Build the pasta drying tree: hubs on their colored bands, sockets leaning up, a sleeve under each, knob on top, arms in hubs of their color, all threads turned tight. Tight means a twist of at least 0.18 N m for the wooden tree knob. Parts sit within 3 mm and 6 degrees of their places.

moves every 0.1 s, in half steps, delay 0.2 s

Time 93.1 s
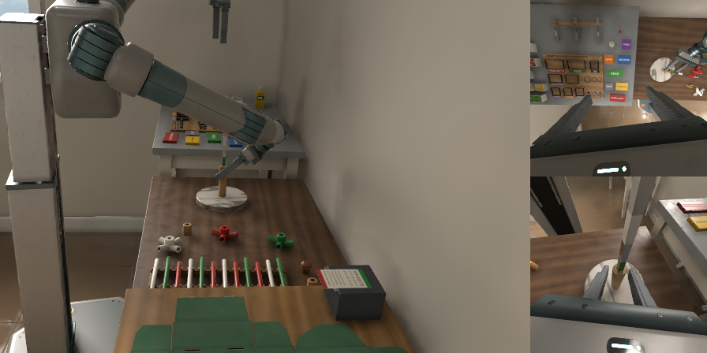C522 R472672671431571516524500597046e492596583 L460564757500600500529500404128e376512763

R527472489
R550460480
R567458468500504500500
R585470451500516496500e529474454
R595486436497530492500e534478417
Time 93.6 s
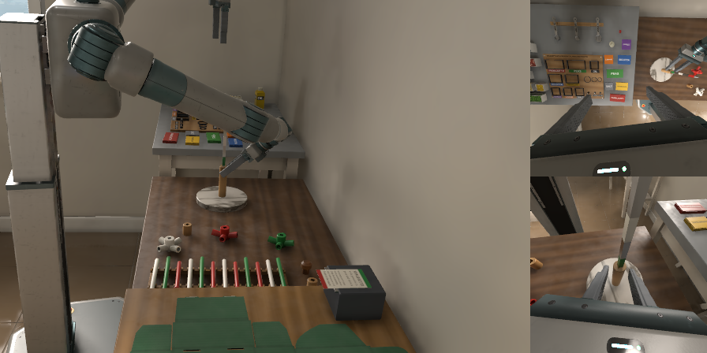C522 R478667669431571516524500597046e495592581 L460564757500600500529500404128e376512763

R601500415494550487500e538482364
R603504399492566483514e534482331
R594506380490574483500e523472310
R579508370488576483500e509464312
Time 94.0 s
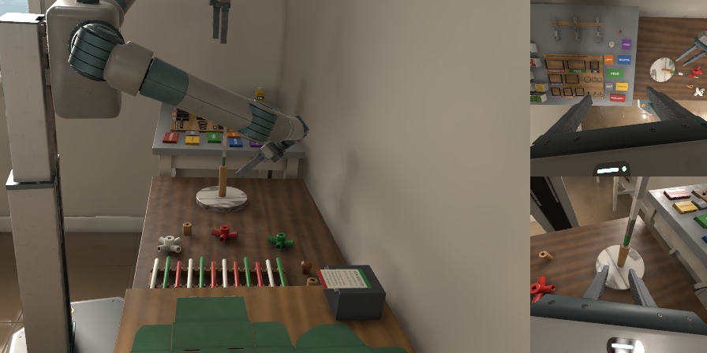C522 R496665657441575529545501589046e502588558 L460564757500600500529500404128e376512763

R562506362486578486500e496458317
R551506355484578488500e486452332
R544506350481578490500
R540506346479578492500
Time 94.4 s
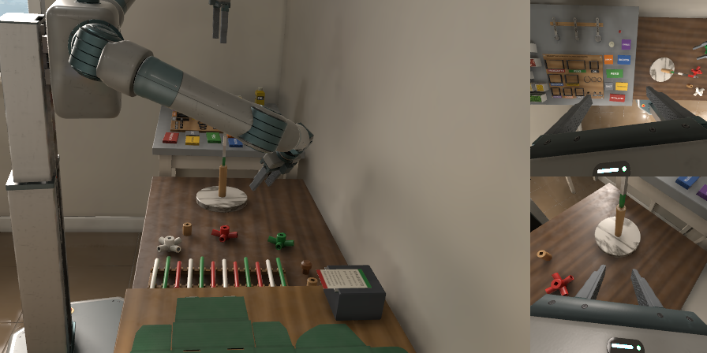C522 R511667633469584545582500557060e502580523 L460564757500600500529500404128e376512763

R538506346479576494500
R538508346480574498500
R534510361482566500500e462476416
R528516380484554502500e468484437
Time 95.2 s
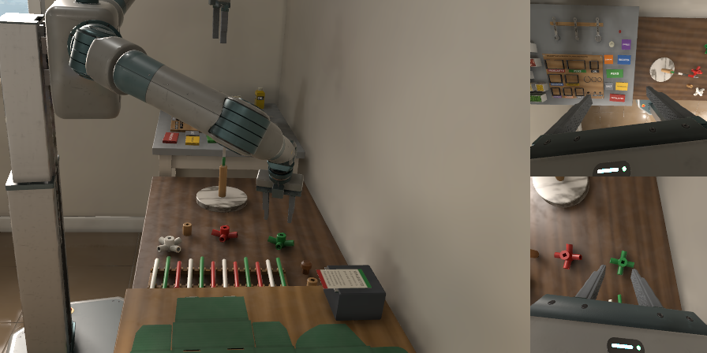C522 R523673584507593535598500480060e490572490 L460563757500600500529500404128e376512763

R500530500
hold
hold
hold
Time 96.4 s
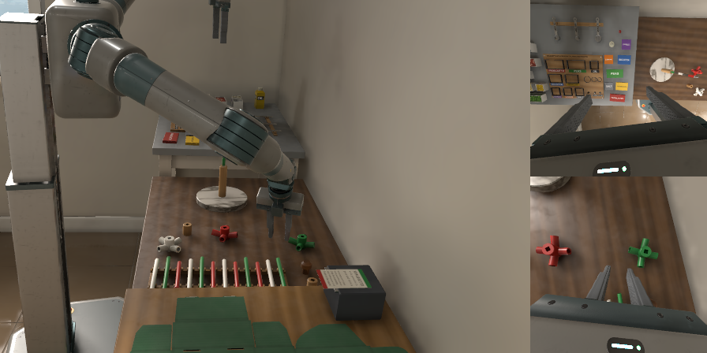C522 R525686584507594533597500478038e490578494 L460564757500600500529500404128e376512763

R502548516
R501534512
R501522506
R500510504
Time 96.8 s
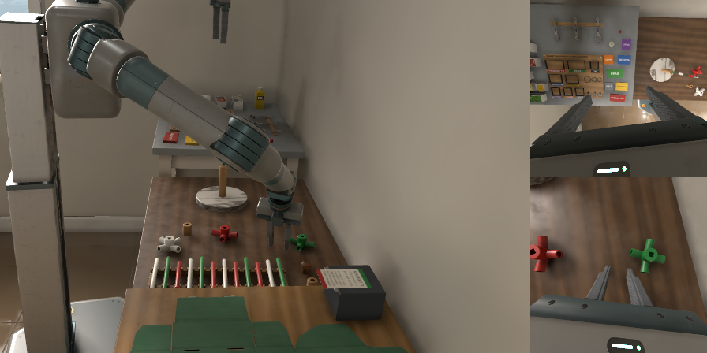C522 R525695587507594533597500478038e491584500 L460564757500600500529500404128e376512763

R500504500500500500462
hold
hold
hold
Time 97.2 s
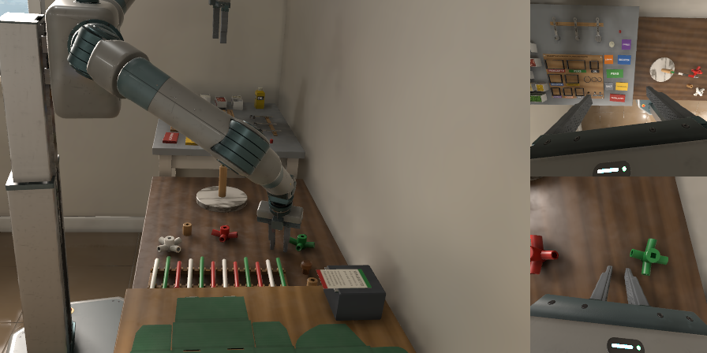C522 R526696588507594533597500478000e491585501 L460564757500600500529500404128e376512763

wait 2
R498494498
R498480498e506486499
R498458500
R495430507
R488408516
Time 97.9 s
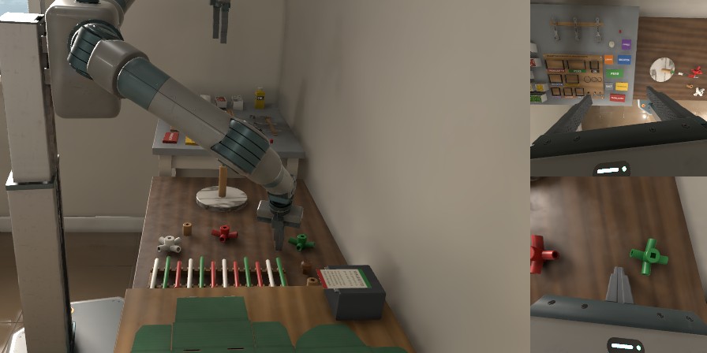C522 R525695588507594533597500478000e492583500 L460564757500600500529500404128e376512763

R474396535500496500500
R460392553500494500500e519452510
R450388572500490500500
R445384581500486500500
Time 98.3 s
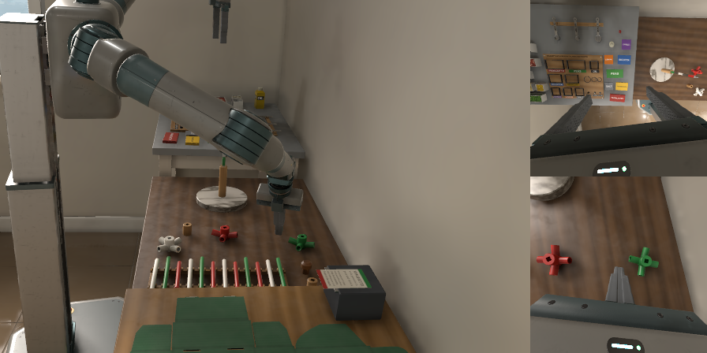C522 R523678592507594533598500479000e493575498 L460563757500600500529500404128e376512763

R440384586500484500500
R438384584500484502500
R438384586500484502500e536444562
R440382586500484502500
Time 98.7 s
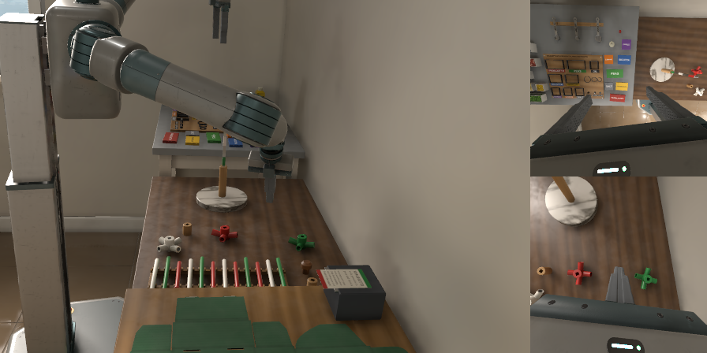C522 R513657607505594534599499487000e499566505 L460564757500600500529500404128e376512763

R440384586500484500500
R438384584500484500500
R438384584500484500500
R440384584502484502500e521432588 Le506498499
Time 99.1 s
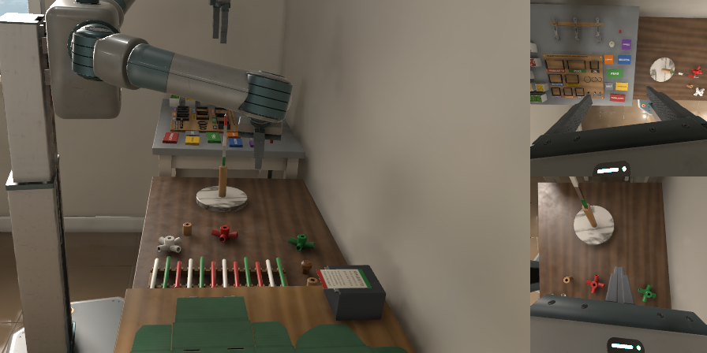C522 R502636623502594534600499497000e505555518 L460564757500600500529500404128e376512763

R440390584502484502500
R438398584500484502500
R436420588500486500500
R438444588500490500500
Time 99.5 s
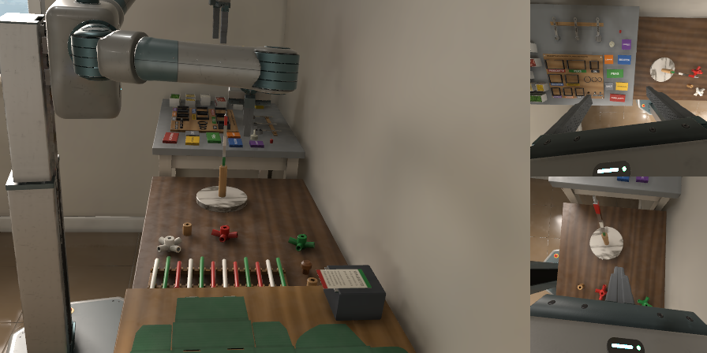C522 R491615639498594534600500507000e508543535 L460564757500600500529500404128e376512763

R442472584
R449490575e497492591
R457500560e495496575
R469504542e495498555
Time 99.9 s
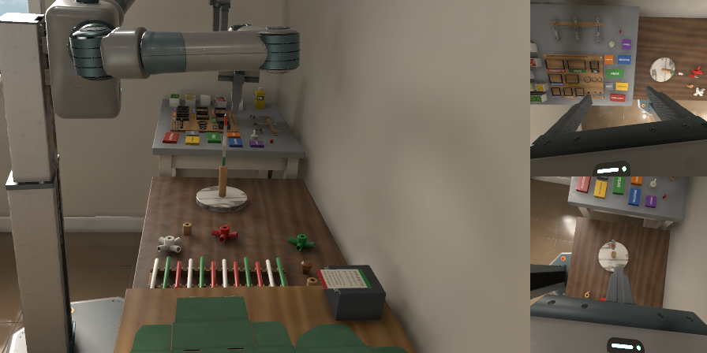C522 R480606655496594533599500512000e509538554 L460564757500600500529500404128e376512763

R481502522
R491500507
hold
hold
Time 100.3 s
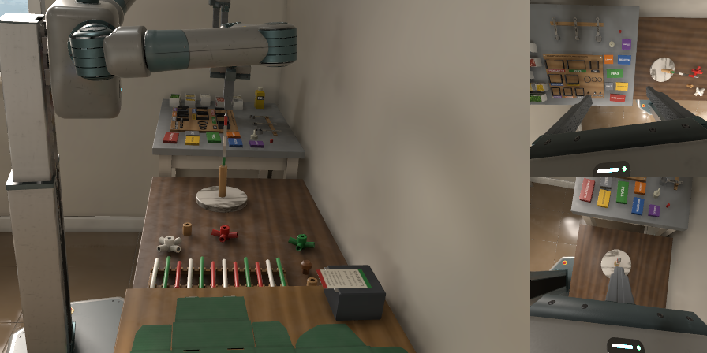C522 R475607663496594533599500512000e508537561 L460564757500600500529500404128e376512763

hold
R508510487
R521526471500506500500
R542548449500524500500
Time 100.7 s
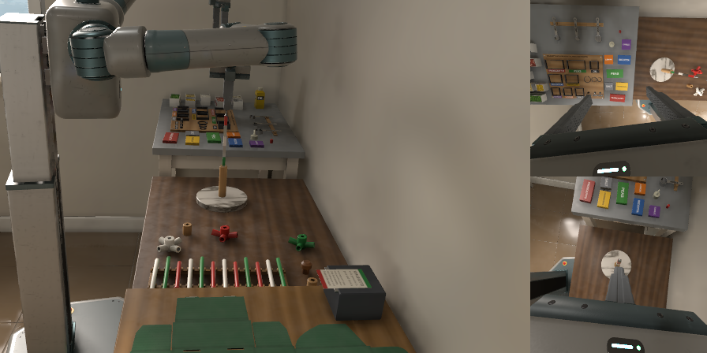C522 R475607663496594534599500512000e508538560 L460564757500600500529500404128e376512763

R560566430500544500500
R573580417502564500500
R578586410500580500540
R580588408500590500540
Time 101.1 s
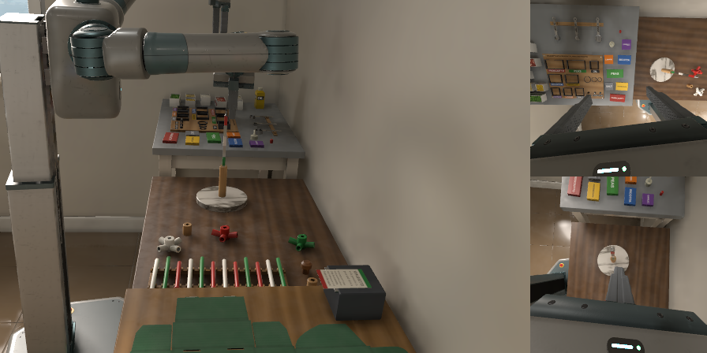C522 R484616654502594534600500494000e509545549 L460564757500600500529500404128e376512763

R581588408500592500540
R581588406500594498520
R581588404500594498500e490564453
R579588404500594498500e489560461
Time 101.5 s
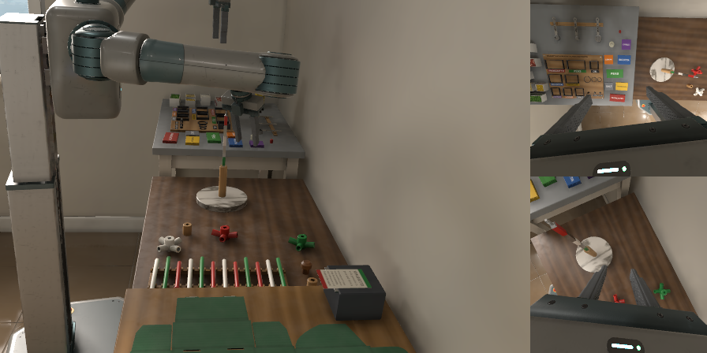C522 R499633637519594528582501442060e509557537 L460564757500600500529500404128e376512763

R577588402500592500500
R577588402500592500500
R575588402500592498500
R571588405500588498500
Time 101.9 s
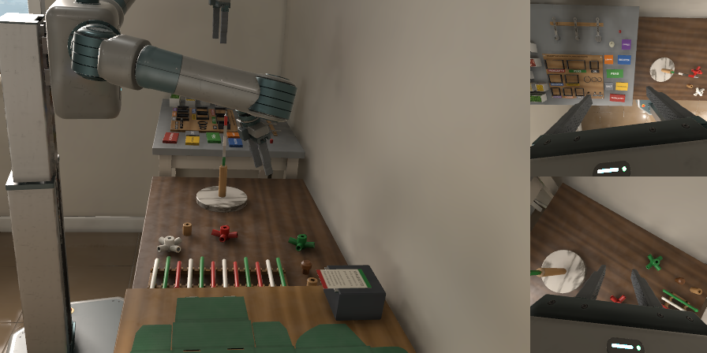C522 R514650620531594512535500406060e506569529 L460564757500600500529500404128e376512763

R566590411500580498500e482556486
R554592429500560498500
R538592451500538500500
R523578473
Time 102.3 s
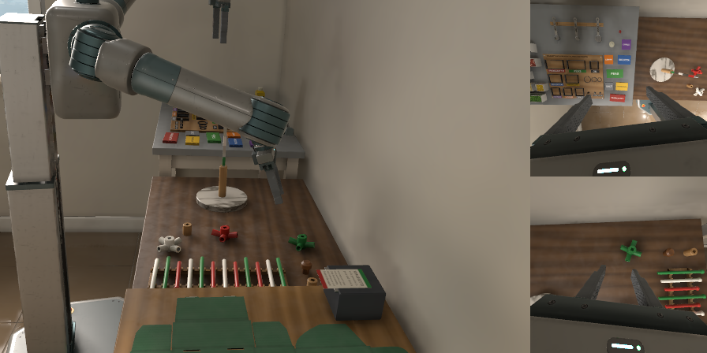C522 R527667603533594494481500402060e502580526 L460563757500600500529500404128e376512763

R513556488
R503530496500500498500
hold
hold
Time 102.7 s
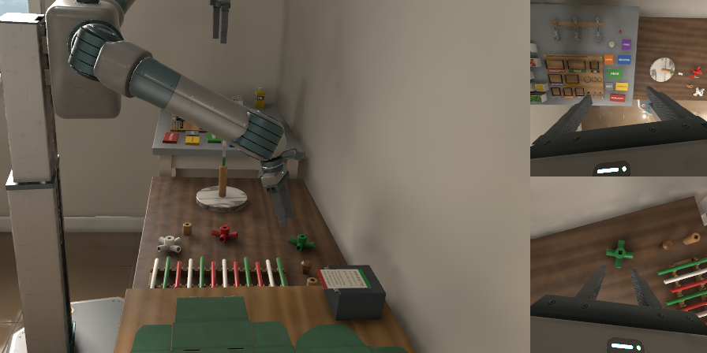C522 R531680598532594490470500405060e500587526 L460564757500600500529500404128e376512763

hold
R504512498502500500478
R509526495e499508508
R515544494
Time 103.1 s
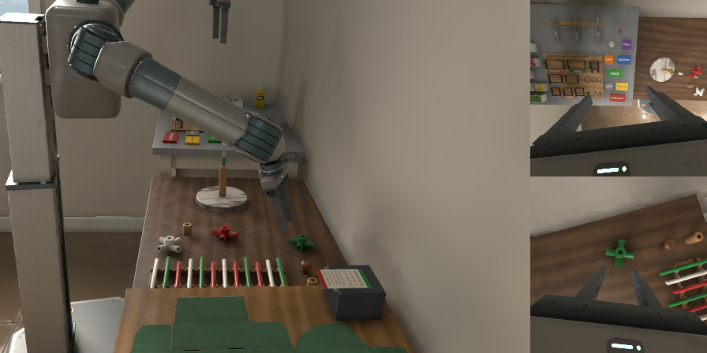C522 R531681598533594490470500405060e500587526 L460564757500600500529500404128e376512763

R517552492
R517554492
R517548492
R513536494
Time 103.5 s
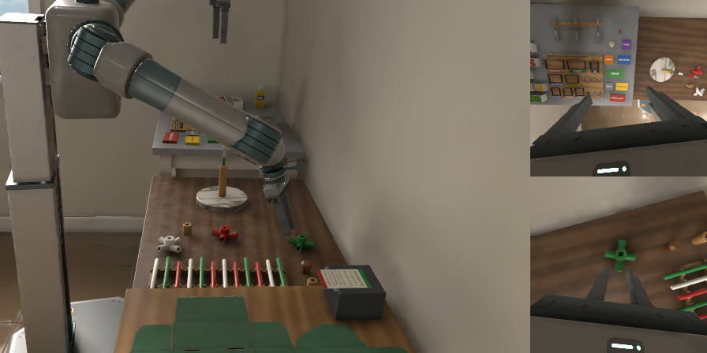C522 R534690597532594490470500405038e499591528 L460564757500600500529500404128e376512763

R508524497
R504510498
R500502498500500500462
hold
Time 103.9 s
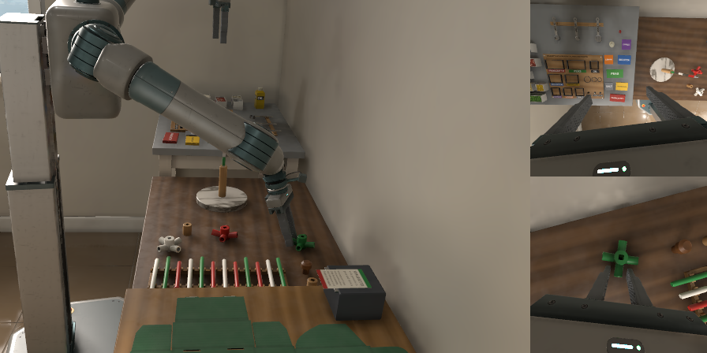C522 R537696597533594490470500405038e498594529 L460564757500600500529500404128e376512763

hold
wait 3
R500496498
R500480498
R498460498e509476495
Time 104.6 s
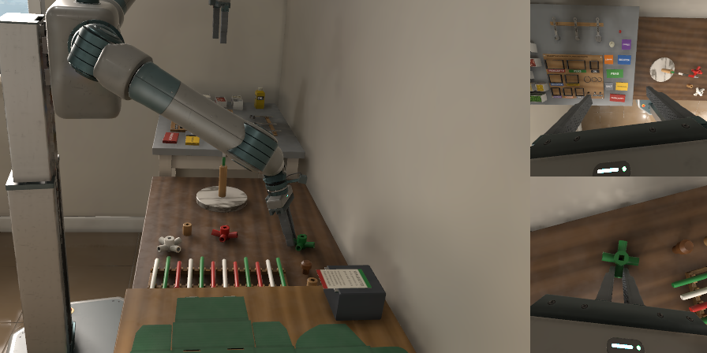C522 R537696597532594490470500405018e498594529 L460564757500600500529500404128e376512763

R494430503e515460492
R487408512500496500500e519450494
R471394530500484500500e520448496
R455390546500468500500e520444500
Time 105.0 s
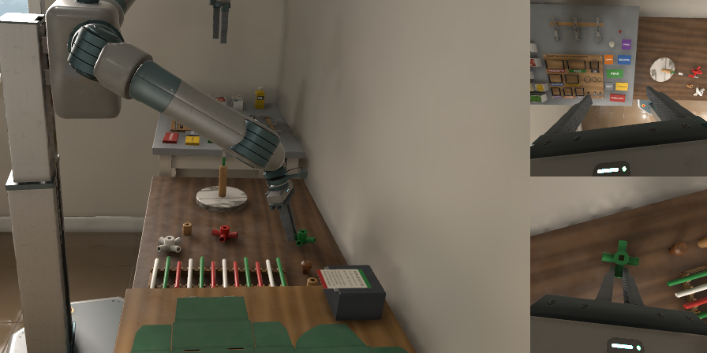C522 R536688597533594490470500405018e500588527 L460564757500600500529500404128e376512763

R445386561500446500500e520438502
R436384572500426500500e521430504
R433384577500414500500e519426506
R429384579500410500500e519418508
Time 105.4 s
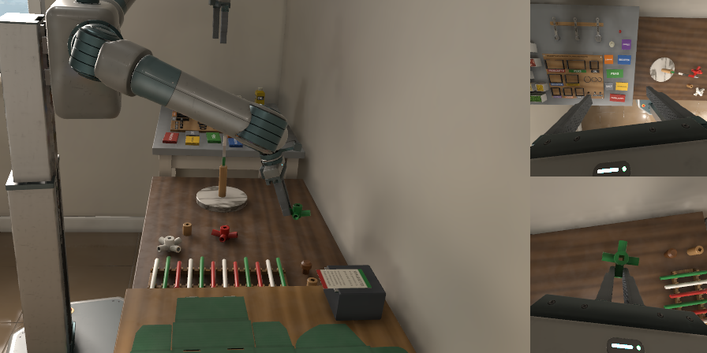C522 R528668606535594498494501400018e504576526 L460564757500600500529500404128e376512763

R429384577498408502500
R427384577498408502500
R427384577500408502500
R425384576500410500500
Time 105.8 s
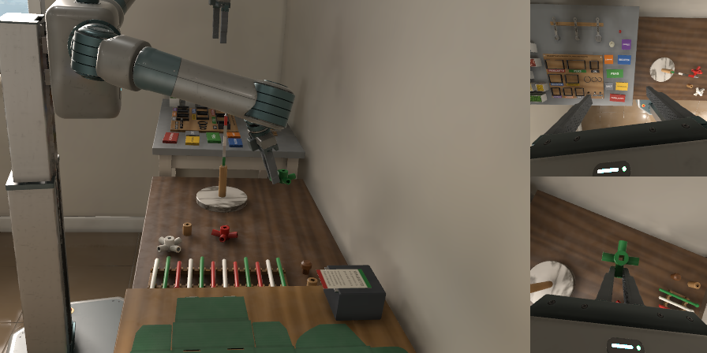C522 R516646621530594517549500413018e507561528 L460564757500600500529500404128e376512763

R425384576502410500500e508416533 Le506500499
R422384574500410500500
R422388574500410502500
R422396574500416502500
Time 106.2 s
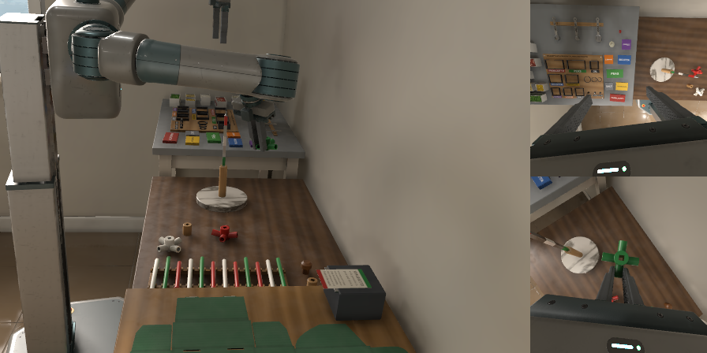C522 R502625635516594530589499454018e508546534 L460564757500600500529500404128e376512763

R421418576502430502500
R420444574502446500500
R426470571502468500500
R433490564502484500500e496492583
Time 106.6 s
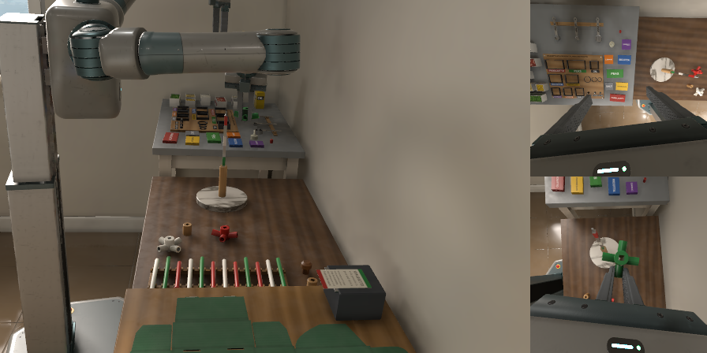C522 R488608650499594534600500502018e509537546 L460564757500600500529500404128e376512763

R448502551
R462504535
R478502519
hold
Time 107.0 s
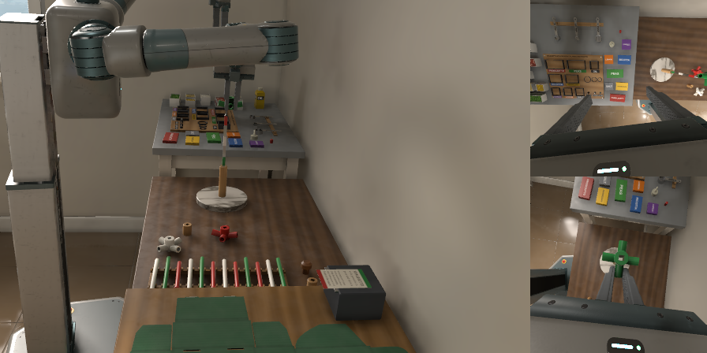C522 R477606661496594534599500513018e508535559 L460564757500600500529500404128e376512763

hold
hold
hold
R500506498
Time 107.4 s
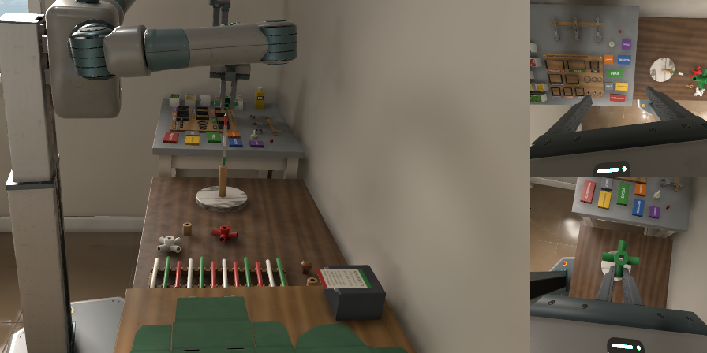C522 R475607663496594534599500513018e508536561 L460564757500600500529500404128e376512763

R500514498
R500522498
R500524498500498500500
R500524498
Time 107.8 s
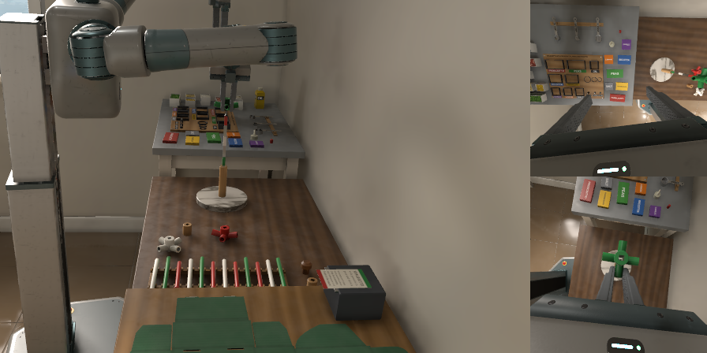C522 R475609663496594534599500513018e508537561 L460564757500600500529500404128e376512763

R498524496
R498528496
R498534496500498500500
R498552498
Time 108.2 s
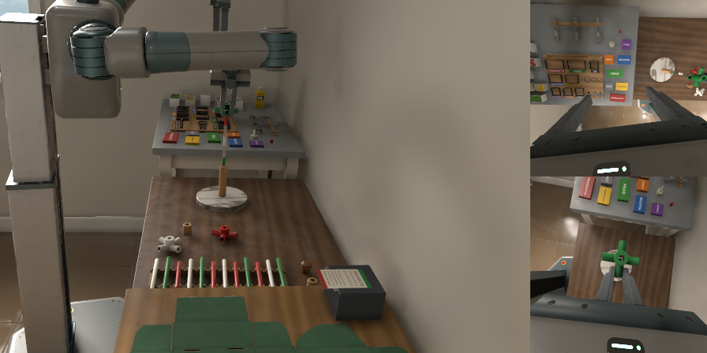C522 R475614663495594534599500514018e508541561 L460564757500600500529500404128e376512763

R500570498500498500500
R498588498e499556508
R498594498
R498596498
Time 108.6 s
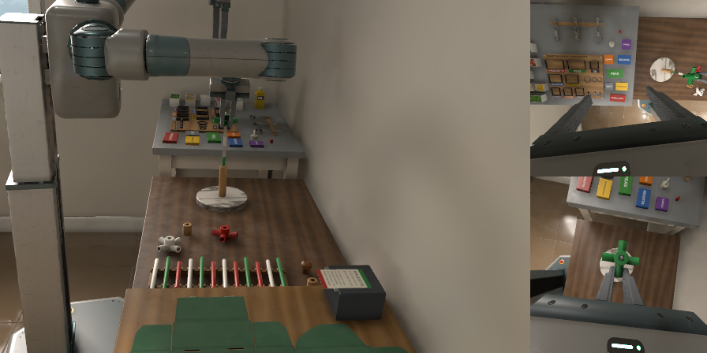C522 R476626663494594534599500515018e509549562 L460564757500600500529500404128e376512763

R498598498
R498600498
R498598498
R498588498e491554509
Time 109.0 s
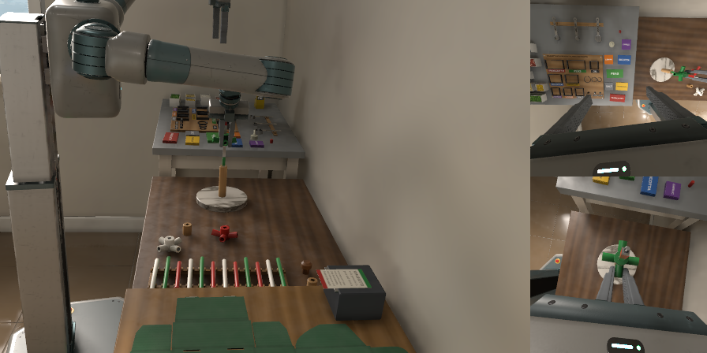C522 R475645663495594534599500515018e508562563 L460564757500600500529500404128e376512763

R498572498e491544509
R498550498
R498530498500500500520
R498514498
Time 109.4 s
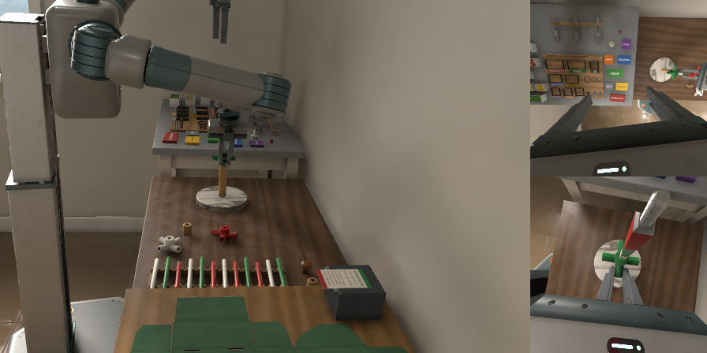C522 R475659663495594534599500515018e506571564 L460564757500600500529500404128e376512763

hold
hold
hold
hold
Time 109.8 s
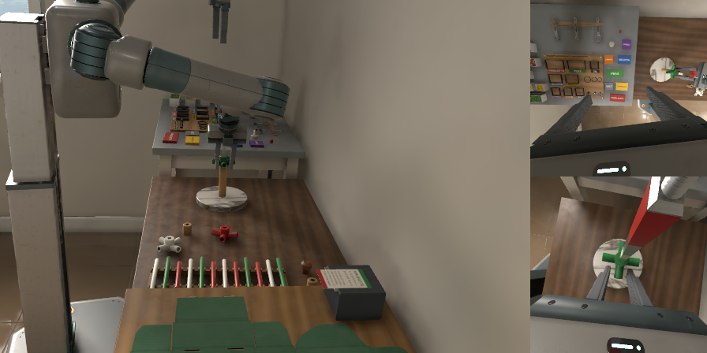C522 R475661663494594534599500515038e506572564 L460564757500600500529500404128e376512763

hold
R501480490
R504462481
R510448465
R516450446
R529468426500508500500
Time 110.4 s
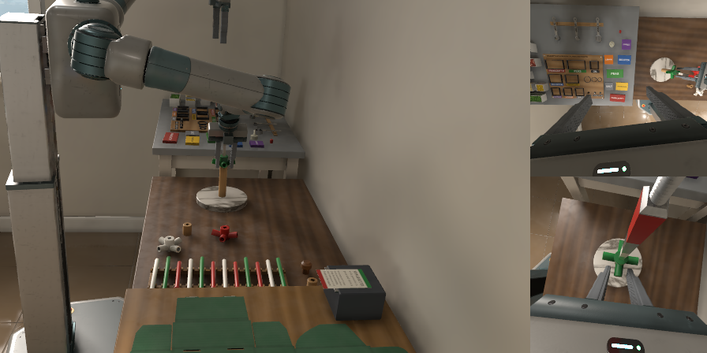C522 R476657661495594534599500515038e507569561 L460564757500600500529500404128e376512763

R539492409502516500500
R553512389504536500500e497510375
R563520373508552501522
R570524363510566499500
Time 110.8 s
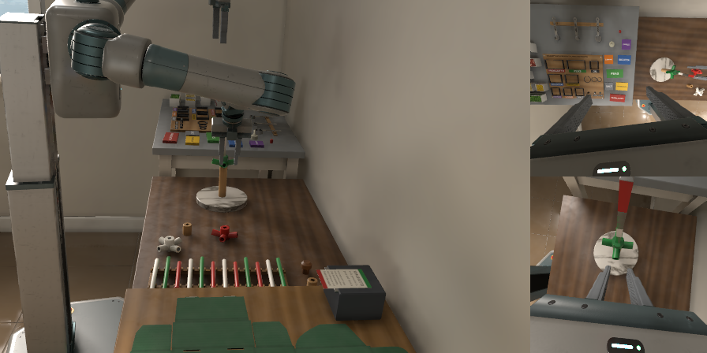C522 R482653648497594535600500508038e508567543 L460564757500600500529500404128e376512763

R572522358510572499500
R573522356510574497500e448536351
R573522356509574495500e441530362
R575524356507574493500e437528375
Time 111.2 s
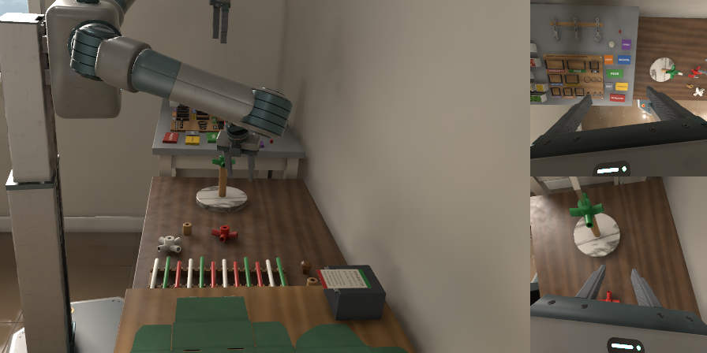C522 R495657623513592538594501467060e501574513 L460563757500600500529500404128e376512763

R575524354507574493500e432526385
R575524352507576491500e433522399
R575524350507576491500e437514411
R572522348505576489500e443510426
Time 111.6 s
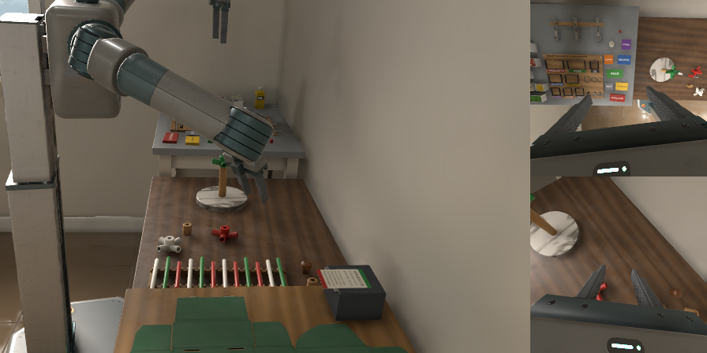C522 R509662596533589532569500428060e488578491 L460564757500600500529500404128e376512763

R572522348505574489500e446508438
R570522348503574490500e454508451
R568522349501572490500e463506464
R562524360499564490500e473504473
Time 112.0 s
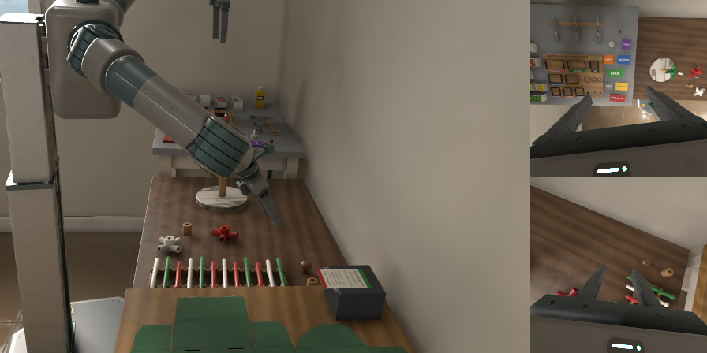C522 R522666569550586515528501404060e478580478 L460563757500600500529500404128e376512763

R556526376499550492500e479502480
R549544403499534494500e487510492
R540558433500520496500
R528560462
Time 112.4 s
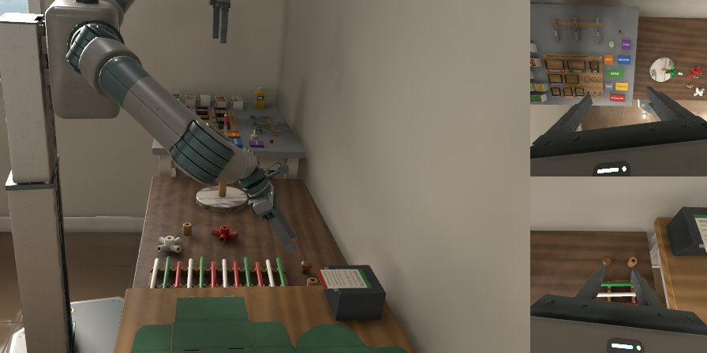C522 R534671544556583495490500401060e473580473 L460564757500600500529500404128e376512763

R516550484
R507530495
hold
hold
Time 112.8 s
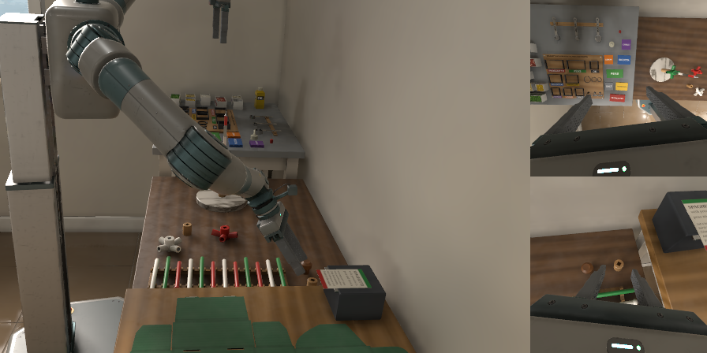C522 R539682537556582491484500401060e473584475 L460563756500600500529500404128e376512763

hold
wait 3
R500498500
hold
hold
